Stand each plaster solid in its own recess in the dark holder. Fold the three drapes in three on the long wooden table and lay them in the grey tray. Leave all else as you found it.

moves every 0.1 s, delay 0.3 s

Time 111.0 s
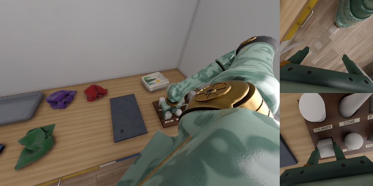C546 R545640336499600501597501523041e595533330 L393603197500600500573500432110e407539126 E451546

R500500500500500500516
hold
hold
R500500499
hold
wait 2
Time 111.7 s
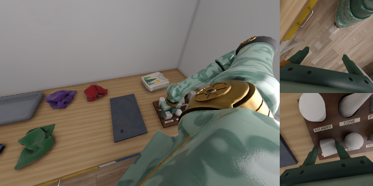C546 R545640336499600501597501523057e595533330 L393603197500600500573500432110e407539126 E451546

R500491500
R500480500
R498468500
R494462499500501499500
R488460497500503499500
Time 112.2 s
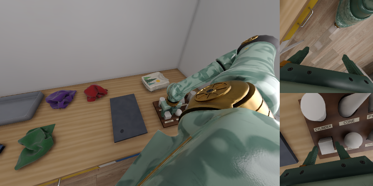C546 R545636336499600501597501523057e596530328 L393603197500600500573500432110e407539126 E451546

R482462497499505499500
R476466498499506499500
R471472500499505500500
R469479502500504500500
R471485503500504500500
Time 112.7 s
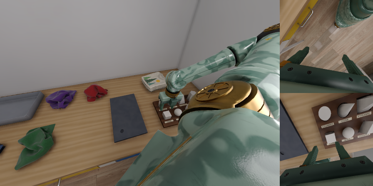C546 R538617335501600500598499517057e598524325 L393603197500600500573500432110e407539126 E451546

R477490503
R483493502
R491496501500501500500
hold
R500500500
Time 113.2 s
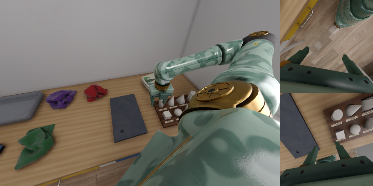C546 R524609336501600500599499512057e593532332 L393603197500600500573500432110e407539126 E451546

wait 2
B501505496
B504513489
B508523480
B511532472
B514541464
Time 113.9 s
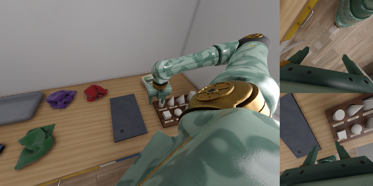C546 R523609336500600500599500511057e591533331 L392602197500600500573500432110e405539126 E451546

B516548458
B519554453
B521559448
B523563444
B524566442
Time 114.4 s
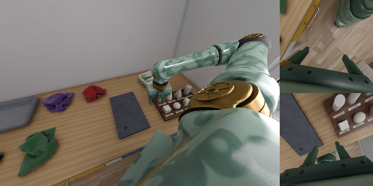C546 R523609336500600500599500511057e591533329 L393602197500600500573500432110e402539126 E451546

B524567442
B524566442
B523564444
B522561446
B520556451
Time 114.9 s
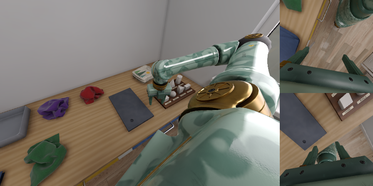C546 R524609336501600500599499511057e592533329 L393603197500600500573500432110e402539127 E451546

B518550456
B515543462
B512535469
B509527477
B506518485
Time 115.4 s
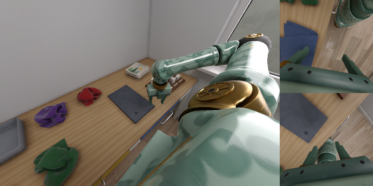C546 R524608336501600500599499511057e592533330 L393603197500600500573500432110e404539127 E451546

B502508493
hold
hold
hold
hold
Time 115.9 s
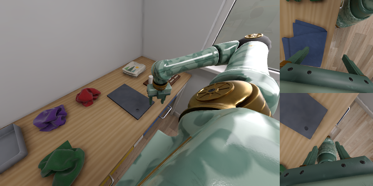C546 R524608336501600500599499511057e593533333 L393603197500600500573500432110e408539126 E451546

E502500
E515500
E543500
E577500
E608500
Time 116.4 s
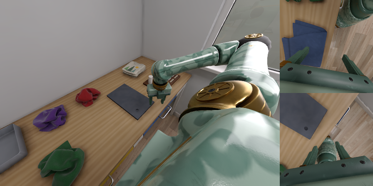C546 R524609336501600500599499511057e593533332 L393603197500600500573500432110e407539127 E452546

E627500
E631500
E617500
E589500
hold
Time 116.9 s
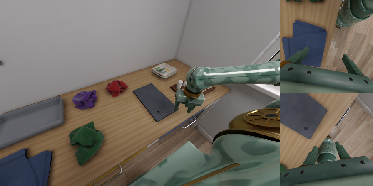C546 R569609314501600500594499465057e629533279 L390603249500600500535500406110e370539179 E478546

hold
hold
hold
hold
hold
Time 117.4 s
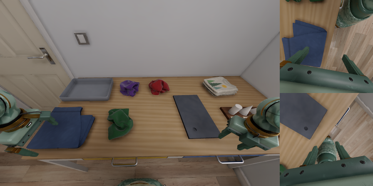C546 R595609282500600499575499433057e638533228 L404603288500600500498500400110e361539230 E500546

hold
L505500507500502500496
L511500516500505500488
L517501526500508500500
L521501533500510500493
L523501536500510500500
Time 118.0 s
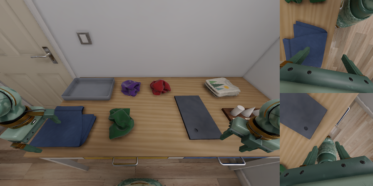C546 R596609282500600500574499433057e638533228 L407603292500600500494500400098e361540236 E500546

L524501536500511500492
L525502535500511500500
L526503534501511500493
L527504532501510500500
L529506530501510500494
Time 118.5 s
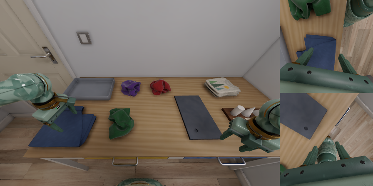C546 R596609282500600499574499433057e638533228 L419603309500600499475499403083e367544259 E500546

L532509526501510500500
L534511524501509500494e526507533
L535512523501509500500e527506531
L535511522501509500494
L535512522500509499500
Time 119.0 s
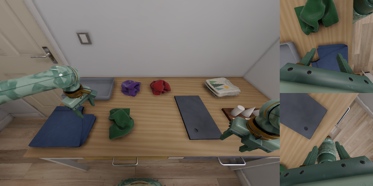C546 R596609282500600499574499433057e638533228 L435608325500600499458499409064e380548279 E500546

L535512522501509499494
L535512522501509500500
L536512522501509500494
L536512522501510500500
L535512522501509500496
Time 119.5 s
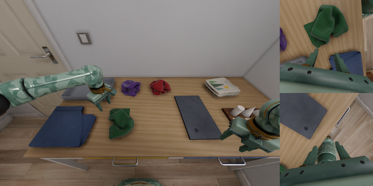C546 R596609282500600499574499433057e638533228 L454614336500600499444499417052e396552293 E500546

L530511520501508500500
L525509517501507499500
L519506513501505499500
L514504509501504500500
L507503504
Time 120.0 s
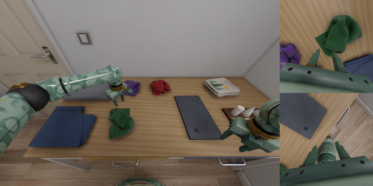C546 R596609282500600499574499433057e638533228 L471620347500600499432499427042e415557301 E500546

L502501501500501500497
L499500500500500500497
hold
hold
hold
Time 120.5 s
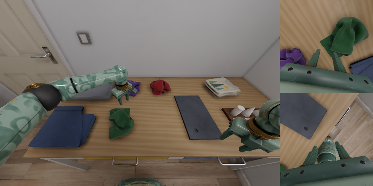C546 R596609282500600499574499433057e638533228 L475621349500600499429500430039e421558302 E500546

L501506500
L503513501500500499495
L505522503
L505528504
L504532503
L503531502501499500500
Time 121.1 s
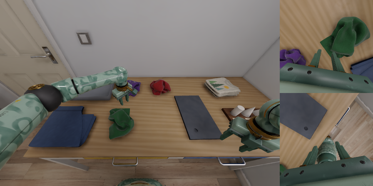C546 R596609282500600499574499433057e638533228 L476625350500600500429500430034e423562302 E500546

L501527500
L501523499
L500518500
L500512500
L500506500
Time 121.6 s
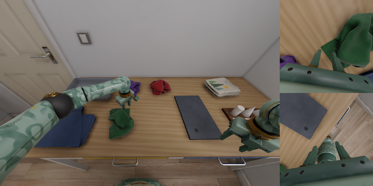C546 R596609282500600499574499433057e638533228 L477641351500600500429500429034e428570300 E500546

L500502500
hold
hold
hold
L500500500
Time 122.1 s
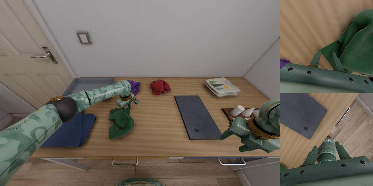C546 R596609282500600499574499433057e638533228 L477646351500600500430500429034e430571299 E500546

L500502500
L500503499
L499503499
L500503499
L500503500
L500503500
hold
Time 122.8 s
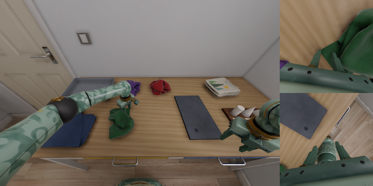C546 R596609282500600499574499433057e638533228 L477647351500600500430500429034e430572299 E500546

L500503500
hold
hold
L500497500
L501495500500500500490
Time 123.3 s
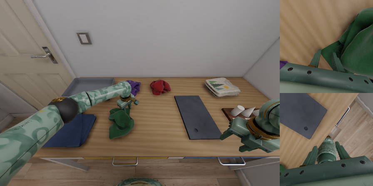C546 R596609282500600500574499433057e638533228 L477647351500600500430500429034e431572299 E500546

L504496503
L507498505
L506500504
L502502502
L500503500
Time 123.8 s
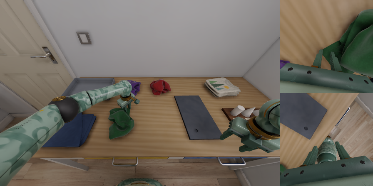C546 R596609282500600499574499433057e638533228 L479646352500600500430500429024e433572300 E500546

L500503499
hold
hold
L500500500
hold
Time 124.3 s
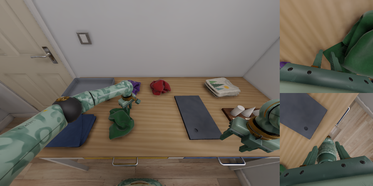C546 R596609282500600499574499433057e638533228 L479647352500600500430500429024e434572299 E500546

hold
L500501500
L500503500
L500503499501501499497
L500504499501501499509
L499503500500500500500
L499503499
hold
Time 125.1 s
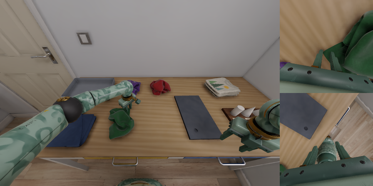C546 R596609282500600500574499433057e638533228 L480648353500600501429501430022e434572299 E500546

hold
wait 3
L499503499500500500495
hold
hold
hold
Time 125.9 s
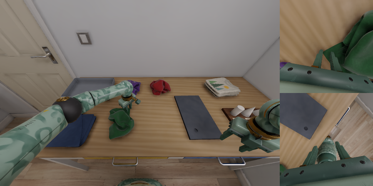C546 R596609282500600499574499433057e638533228 L480648353500600500429500429024e434572299 E500546

L500503500500500500496
hold
hold
L499502499
L499502499500500500495
